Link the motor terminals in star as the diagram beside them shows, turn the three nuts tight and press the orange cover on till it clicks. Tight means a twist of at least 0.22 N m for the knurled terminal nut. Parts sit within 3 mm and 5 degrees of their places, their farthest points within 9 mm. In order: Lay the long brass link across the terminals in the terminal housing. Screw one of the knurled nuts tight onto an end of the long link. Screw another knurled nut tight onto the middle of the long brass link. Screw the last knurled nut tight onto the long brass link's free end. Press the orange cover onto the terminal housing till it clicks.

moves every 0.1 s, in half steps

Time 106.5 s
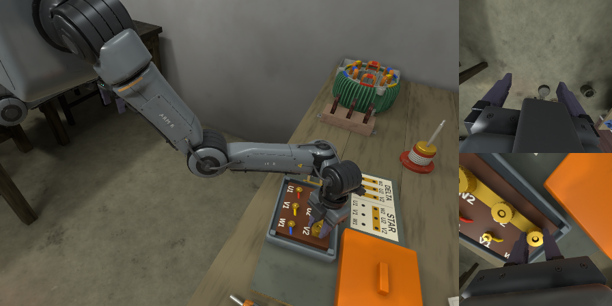C541 R568668361500600500543500410031e489609375 L381664506500600500578500438094e329620433

R500500500500610500500e500500500
R502500499500610500500e500500500
R502500499500600500500e502498501
R502500499500584500500e505496503
R502500499500550500500
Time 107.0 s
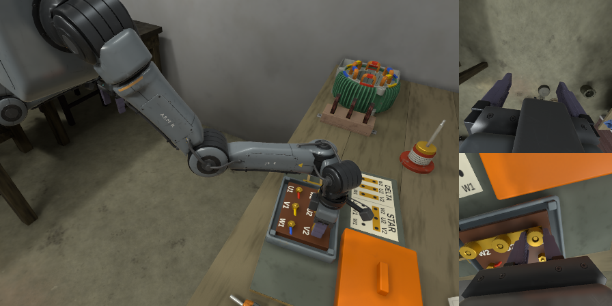C541 R568668361500600500456500410031e490609375 L381664506500600500578500438094e329620433

hold
hold
R501500498500500500510
hold
hold
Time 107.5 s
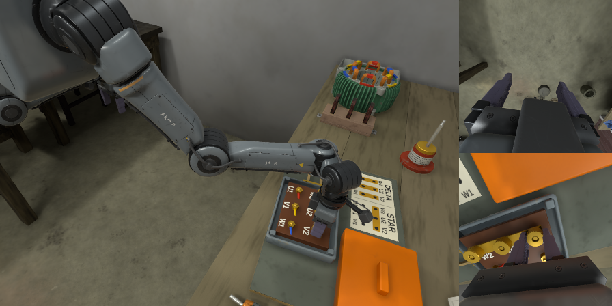C541 R568668361500600500453500412035e490609375 L381664506500600500578500438094e329620433

hold
R500500500500498500500
hold
R500500500500494500500
R500500500500464500500
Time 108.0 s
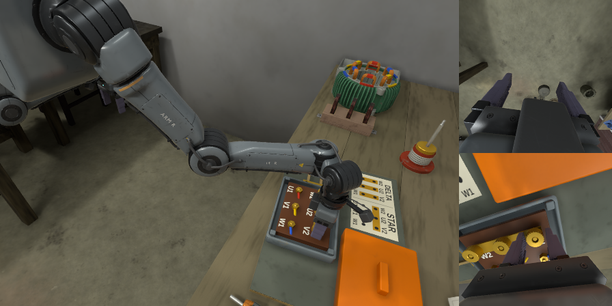C541 R569668361500600500458500409041e490609375 L381664506500600500578500438094e329620433

R500500500500432500500
R498502501500408500500
R500500500500396500500
R500500500500392500500
R500500500502392499500
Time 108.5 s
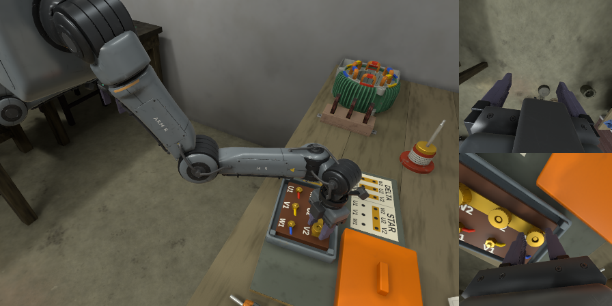C541 R568668361500600499548500413041e484612373 L381664506500600500578500438094e329620433

R500500500502392499500
R500500500500392500500
R500500500500390500500
R500500500500390500500
R500500500500392500500
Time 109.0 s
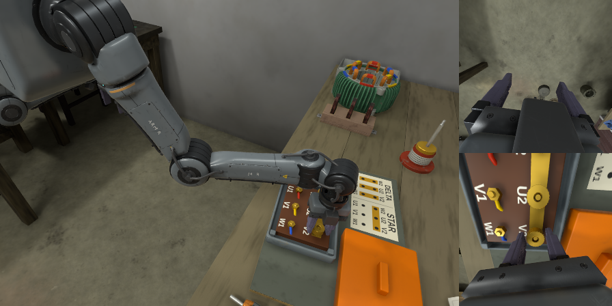C541 R568668361500600500599500489041e480615372 L381664506500600500578500438094e329620433

R500500500500392500500
R500500500500392500500
R500500500500390500500
R500500500501390502500
R501500502501392502500
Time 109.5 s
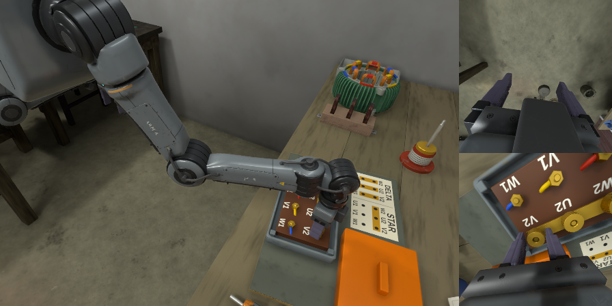C541 R568668361500600499550501587041e479616373 L381664506500600500578500438094e329620433

R501500502500392500500
R500500500502392499500
R500500500500390500500
R502498499500390500500
R500500500501392502500e523488493
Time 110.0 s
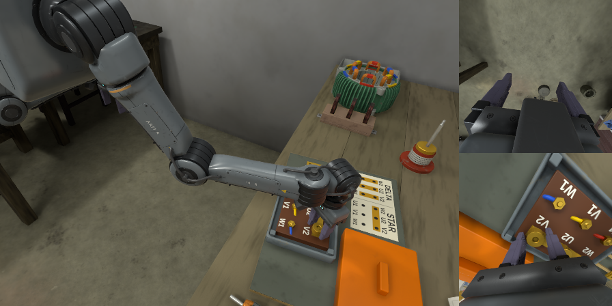C541 R568668361500600500458500591041e481615372 L381664506500600500578500438094e329620433

R500500500500392500500
R500500500500390500500
R500500500500390500500
R500500500500392500500
R500500500501392502500
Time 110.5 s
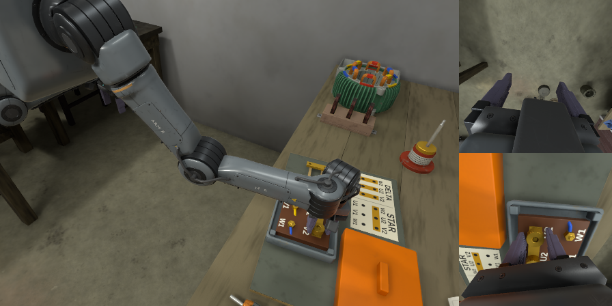C541 R568668361500600500400500498041e487611369 L381664506500600500578500438094e329620433

R500500500501392502500e516488491
R500498500500392500500e504498499
R498500501500392500500e498502501
R500500500500390500500e498500501
R502500499500390500500e500500500
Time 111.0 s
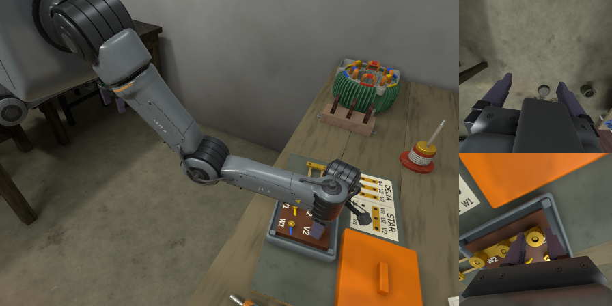C541 R568668361500600500452500412041e489609368 L381664506500600500578500438094e329620433

R500500500500392500500e500500500
R500500500500402500500e502500499
R500500500500418500460e503498497
R500500500500452500500
hold
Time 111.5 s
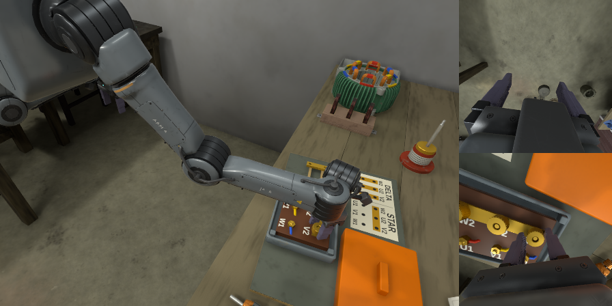C541 R568668361500600500520500402041e489609368 L381664506500600500578500438094e329621433

R500500500500498500500
hold
hold
R500500500500506500500
R500500500500536500500
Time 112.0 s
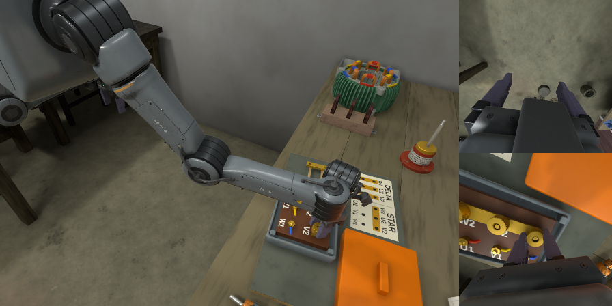C541 R568668361500600500515500401032e489609368 L381664506500600500578500438094e329621433

R500500500500570500500
R500500500500594500500
R500500500500606500500
R500500500500610500500
R500500500500612500500
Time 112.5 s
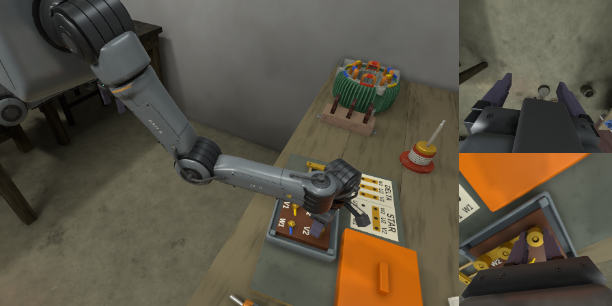C541 R568668361500600500428500431032e484613371 L381664506500600500578500438094e329621433

R500500500500612500500
R500500500500610500500
R499500498500612500500
R499500498500612500500
R499500498500612500500
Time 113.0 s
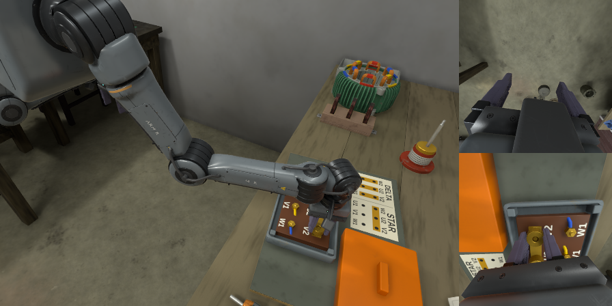C541 R569668361500600500405500531032e480615373 L381664506500600500578500438094e329621433

R499500498500610500500
R499500498500610500500
R499500498500610500500
R499500498500612500500
R498500499500612500500
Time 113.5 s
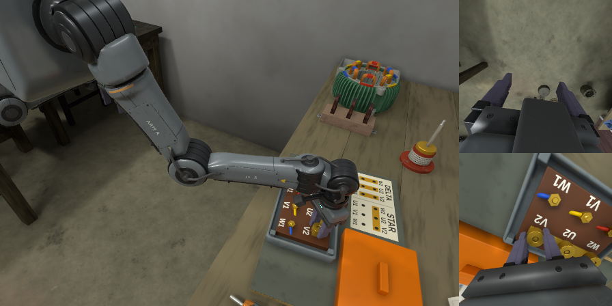C541 R569668361500600500482500598032e479616373 L381664506500600500578500438094e329621433

R498500499500610500500
R498500499500610500500
R498500499500612500500
R498500501500612500500
R498500501500610500500e521488502
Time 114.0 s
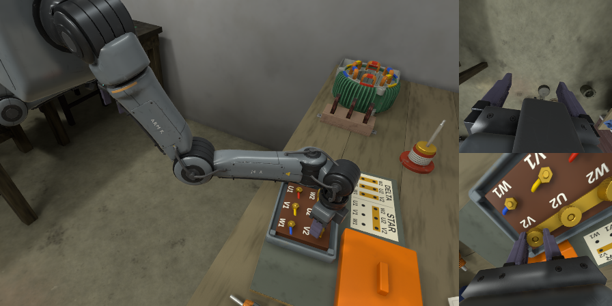C541 R569668361500600500578500563032e481614373 L381664506500600500578500438094e329621433

R498500501500610500500
R498500501500612500500
R500500500500612500500
R500500500500610500500
R500500500500612500500e519486509
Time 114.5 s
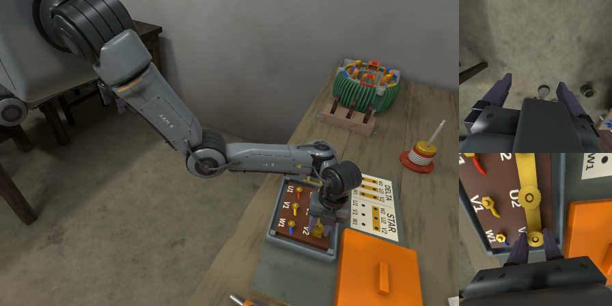C541 R568668361500600500592500461032e489610375 L381664506500600500578500438094e329621433

R500500500500612500500e507494504
R500500500500610500500e502498501
R500500500500610500500e502500499
R500500500500612500500e502500499
R500500500500612500500e500500500
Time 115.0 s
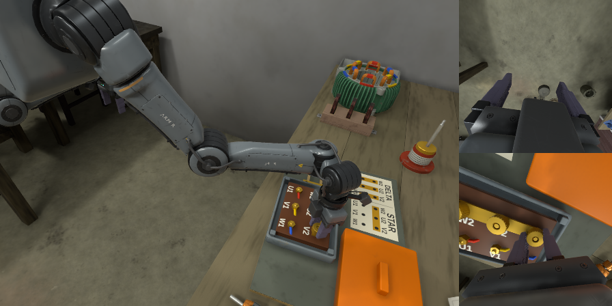C541 R568668361500600500510500401032e490609375 L381664506500600500578500438094e329621433

R500500500500610500500e498500501
R500500500500600500500e500500500
R499500498500584500500
R499500498500550500500
hold
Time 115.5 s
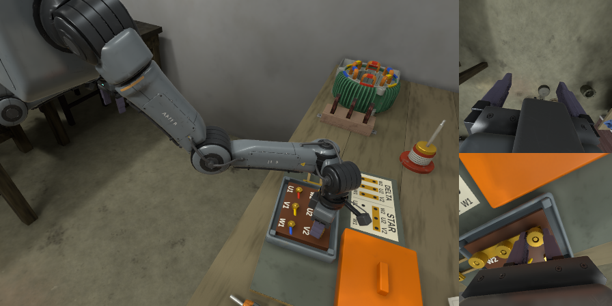C541 R568668361500600500442500418032e491608376 L381664506500600500578500438094e329621433

hold
R499500498500500500510
hold
hold
hold
R500500500500498500500
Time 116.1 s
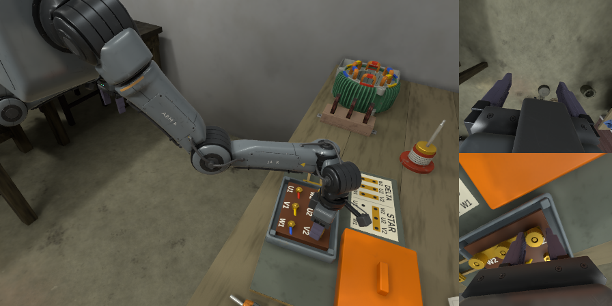C541 R568668361500600500442500419042e492608376 L381664506500600500578500438094e329621433

hold
R501500502500494500500
R500500500500466500500
R500500500500434500500
R500500500500412500500
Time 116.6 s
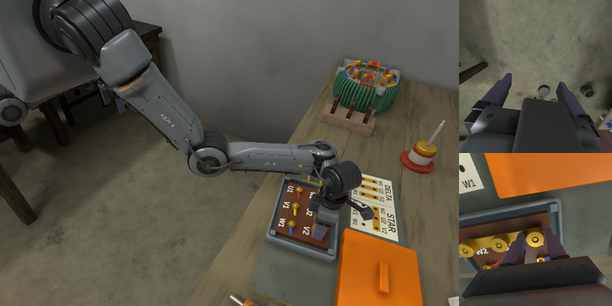C541 R568668361500600500474500403042e490609375 L381664506500600500578500438094e329621433

R500500500500400500500
R500500500500396500500
R500500500500396500500
R500500500500396500500
R500500500502396499500
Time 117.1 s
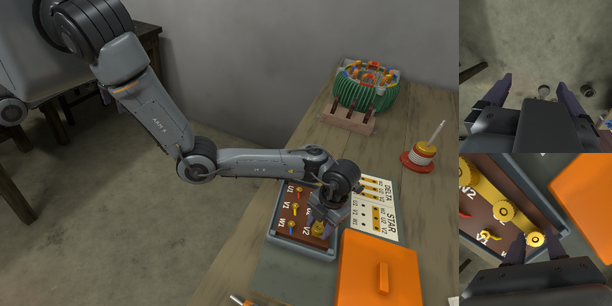C541 R569668361500600499568500426042e483613373 L381664506500600500578500438094e329621433

R500500500502396499500
R500500500500396500500
R500500500500396500500
R500500500500398500500
R500500500500408500500
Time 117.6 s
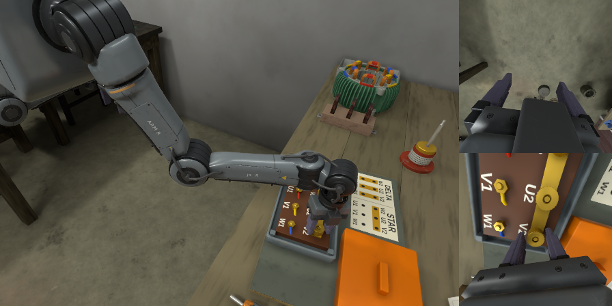C541 R568668361500600500600500507042e479615373 L381664506500600500578500438094e329621433

R500500500500422500460
R500500500500454500460
R500500500500486500460
hold
R500500500500502500467
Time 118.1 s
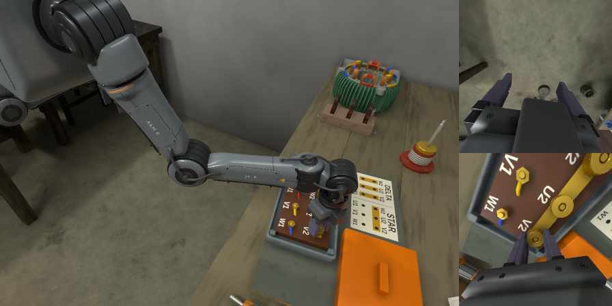C541 R569668361500600499590500543032e479616373 L381664506500600500578500438094e329621433

hold
R500500500500506500500
R500500500500532500500
R500500500500562500500
R500500500500582500500
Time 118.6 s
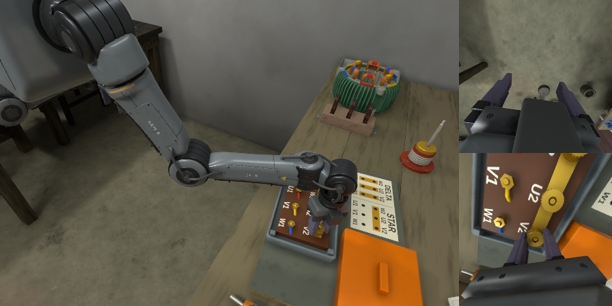C541 R569668361500600499599500511032e479616373 L381664506500600500578500438094e329621433

R500500500500592500500
R500500500502596499500
R500500500502596499500e505496503
R500500500500596500500
R500502500500598500500
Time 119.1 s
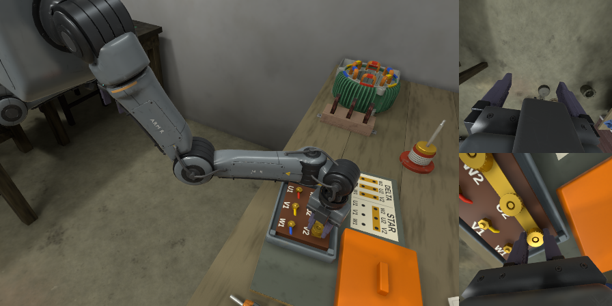C541 R569668361500600500569500428032e482614373 L381664506500600500578500438094e329620433

R500502500499598498500
R500502500499600498500
R500500500500600500500
R500500500500602500500
R500500500500592500500
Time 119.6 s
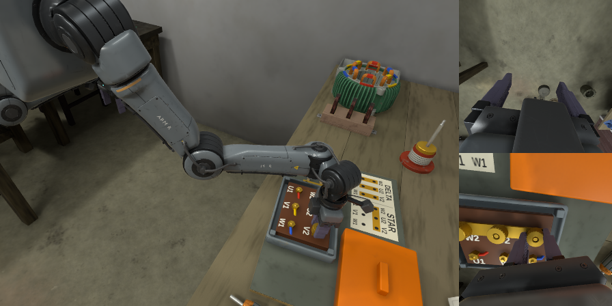C541 R568668361500600500493500400032e487611374 L381664506500600500578500438094e329620433

R500500500500576500500
R499500498500548500500
hold
hold
R500500500500504500512
hold
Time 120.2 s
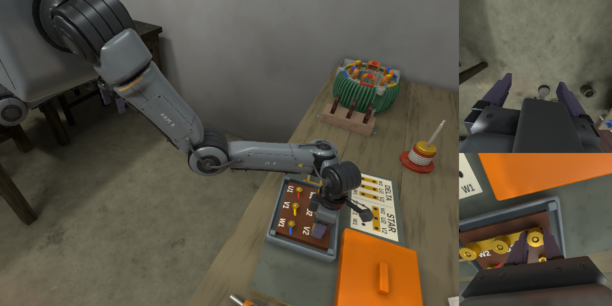C541 R568668361500600500459500409032e490609376 L381664506500600500578500438094e329620433

hold
hold
R501496498500498500500
R505478494498482501500
R510456491498464501500
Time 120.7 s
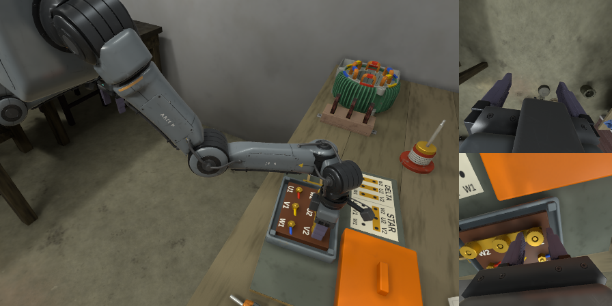C541 R569666361500600499464500407044e490609374 L381664506500600500578500438094e329620433

R529438470500442500500
R549426447500424500500
R562422435500418500500
R565426434500416500500
R565430434498418501500
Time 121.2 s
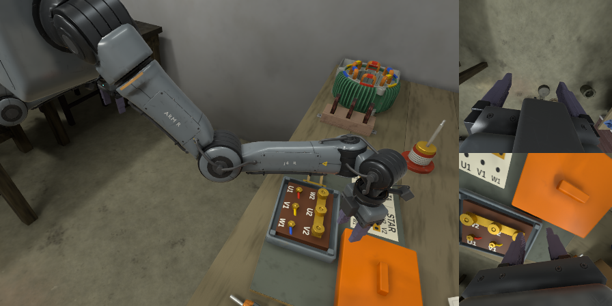C541 R580649349500600499524499403044e499600364 L381664506500600500578500438094e329620433

R565430432498418499500
R565428432499418498500
R562430435498420499500
R551444449498434499500
R534464467500454500500
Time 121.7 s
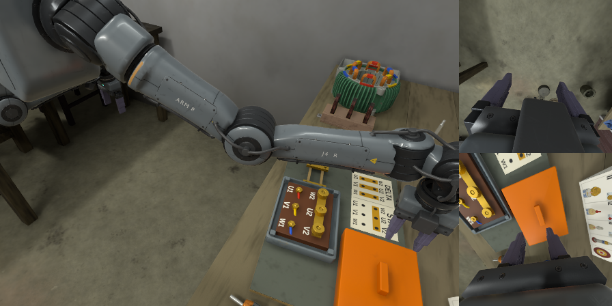C541 R598630331501600498585498448044e513580358 L381664506500600500578500438094e329620433

R516484483500476500500
hold
R500500500
hold
R500500500
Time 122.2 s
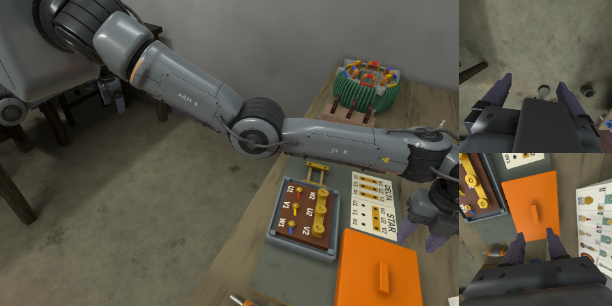C541 R601626327502600498592498462044e515576356 L381664506500600500578500438094e329620433

R500508500e497514497 L500508500e500508500
R500522500e497526497 L500520500e500520500
R498534501e500536500 L500534500e500534500
R501544502e501540502 L500544500e500540500
R501552502e501542502 L500552500e499540498
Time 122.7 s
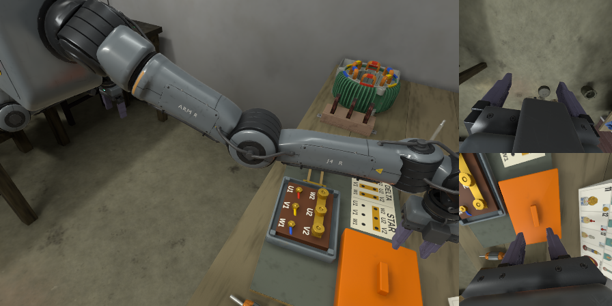C541 R601634327502600498592498461044e514583356 L381671506500600500578500438094e329627433

R500548500e500540500 L500548500e499540498
R500540500e500540500 L500540500e500540500
R500538500e500540500 L500536500e500540500
R500538500e500540500 L500538500e500540500
R500540500e500540500 L500540500e500540500
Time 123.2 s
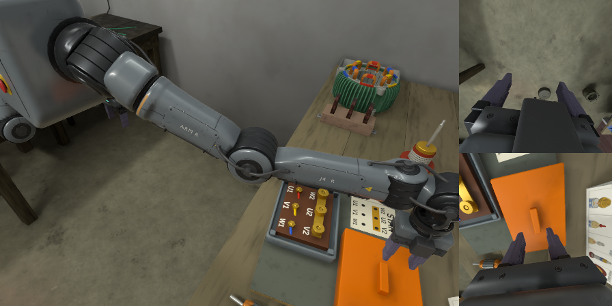C541 R601646328502600498592498461044e514595356 L381684506500600500578500438094e329638433

R500538500e500540500 L500538500e500540500
R500538500e500540500 L500540500e500540500
R500538500e500540500 L500538500e500540500
R500538500e500540500 L500536500e500540500
R500530500e499538498 L500528500e501540502
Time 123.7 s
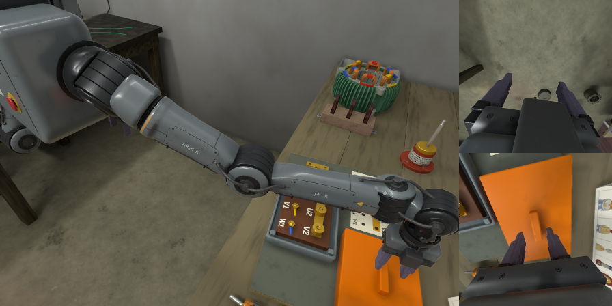C541 R601657328502600498592498461044e514606356 L381695506500600500578500438094e329649433

R500516500e499526498 L500516500e501528502
hold
hold
hold
hold
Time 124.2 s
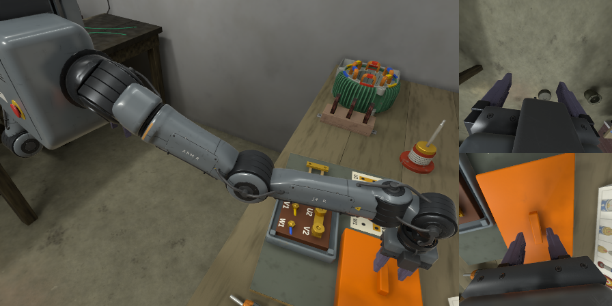C541 R601659327502600498592498461044e514609356 L381696506500600500578500438094e329653433

hold
R501516498
R503532497502498501500
R501534498503498503500
R501530498
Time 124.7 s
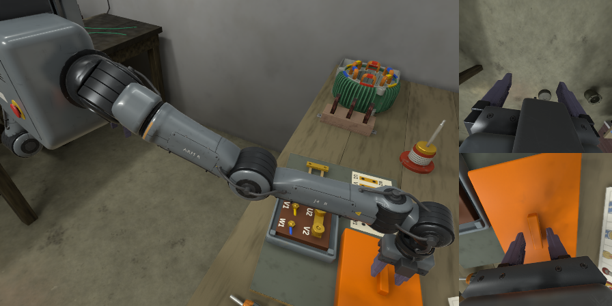C541 R601664327500600499593500462044e515607356 L381697506500600500578500438094e329653433

R502528499
R500526500500500500460
R500518500500500500460
R500510500500500500460
hold
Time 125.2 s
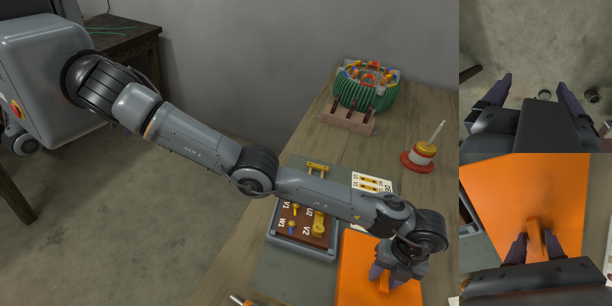C541 R601670327500600500593500462031e516605356 L381697506500600500578500438094e329653433

R500500500500500500461
R500500500
hold
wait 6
R500496500 L500496500
R500488500e500490500 L500488500e500488500
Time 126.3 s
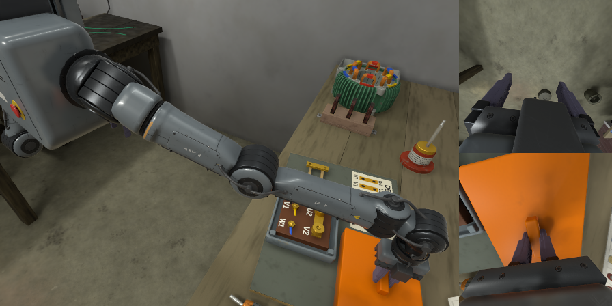C541 R601669327500600500593500462020e516605356 L381696506500600500578500438094e329653433

R500474500e500474500 L501476502e500472500
R501460498e500462500 L501462502e500462500
R502450499e498462501 L502452499e500460500
R500448500e498462501 L500450500e500460500
R500456500e500462500 L500456500e500460500
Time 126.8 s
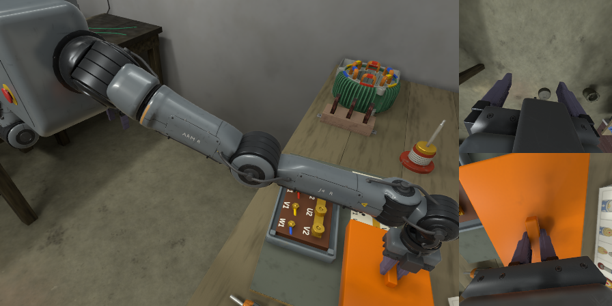C541 R601657327500600500593500462020e516596356 L381684506500600500578500438094e329643433

R500462500e500462500 L500462500e500460500
R500460500e500460500 L500462500e500460500
R500460500e500460500 L500462500e500460500
R500460500e500460500 L500462500e500460500
R500460500e500460500 L500460500e500460500
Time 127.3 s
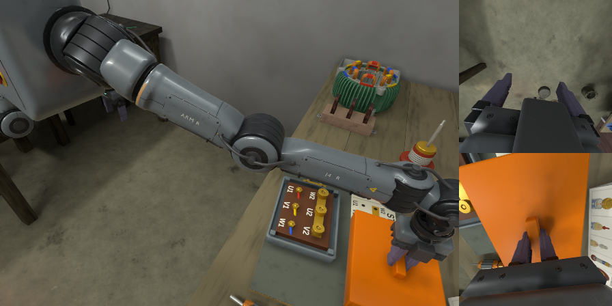C541 R601648327500600500593500462020e516585356 L381674506500600500578500438094e329632433

R500458500e500460500 L500460500e500460500
R500458500e500460500 L502460499e500460500
R500460500e500460500 L502460499e500460500
R500464500e500458500 L500464500e499460498
R500474500e502456499 L500474500e499460498
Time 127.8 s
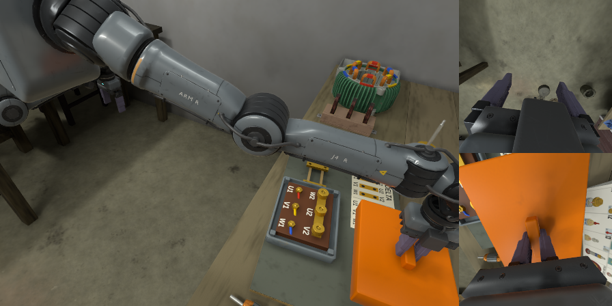C541 R601636327500600500593500462020e516573356 L381662506500600500578500438094e329621433

R502486499e502474499 Le499476498
R502496499e500494500
Re500502500
L500496500
hold
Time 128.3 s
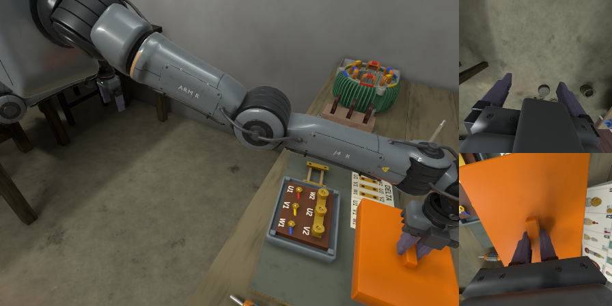C541 R601635327500600500593500462020e516570356 L381662506500600500578500438094e329618433

R500498500
R492502515
R480508536
R459520563
R442526585500498500500
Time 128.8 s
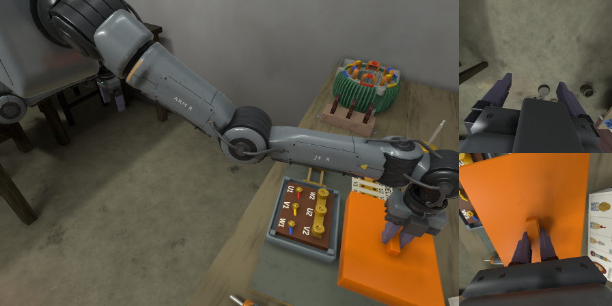C541 R595638337500600499593499462020e510583360 L381662506500600500578500438094e329618433

R436530597
R436528599
R436528599501498502500
R436528599
R437528601
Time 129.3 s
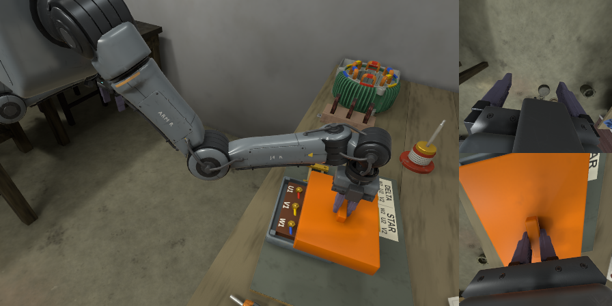C541 R577646364500600499593500464020e491605369 L381662506500600500578500438094e329618433

R439528600501498502500
R448524583 L500500500
R462516560502498499500
R481508533
R493502512
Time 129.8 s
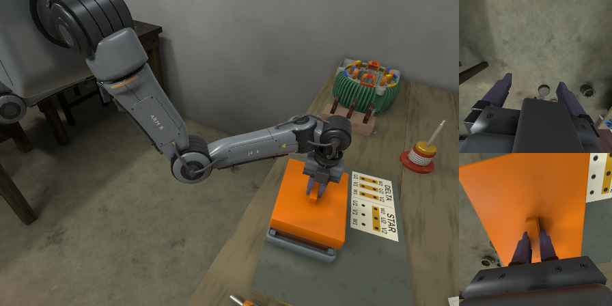C541 R566651381500600500594500465020e479613373 L381662506500600500578500438094e329618433

hold
hold
R502516499
R502534499
R500538500
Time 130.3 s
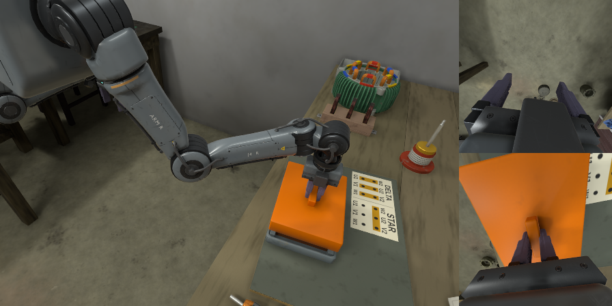C541 R566655381500600500594500465020e479613374 L381662506500600500578500438094e329618433

R499532498
R499526498500498500500
R500522500
R500522500
R500520500
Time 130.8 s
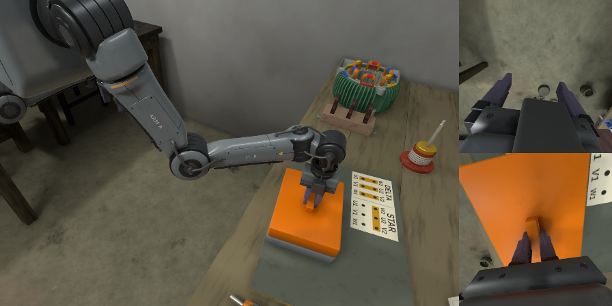C541 R566662381500600500594500466020e478614376 L381662506500600500578500438094e329618433

R501526502
R501532502
R501534502
hold
hold
R501524502
